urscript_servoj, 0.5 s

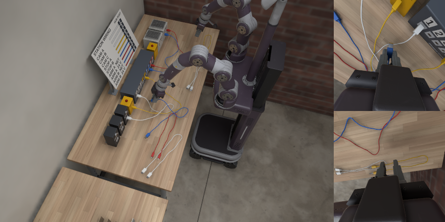R joints 27 -6 23 121 11 31 -36, 352 -313 185, 22 -1 -98, 0 -100 1, 24. L joints 5 21 25 102 -33 16 56, 493 259 94, 30 18 -94, 50 -87 -1, 15. Torso joints 709. Base. Camera 133 1183 1551, 15 -50 -85, -96 -29 0
servoj([0.4717, -0.1047, 0.4077, 2.1060, 0.1868, 0.5373, -0.6230]) # right
rq_move(191) # right
servoj([0.0842, 0.3615, 0.4428, 1.7807, -0.5783, 0.2802, 0.9747]) # left
rq_move(215) # left
set_torso([0.709])
set_base([0.000, 0.000, 0.0000])

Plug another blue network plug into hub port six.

servoj([0.4725, -0.1045, 0.4079, 2.1056, 0.1893, 0.5380, -0.6259]) # right
servoj([-0.1539, 0.4398, 0.3822, 1.7044, -0.4775, 0.3266, 0.8681]) # left
rq_move(255) # left
set_base([0.000, 0.000, -0.0001])
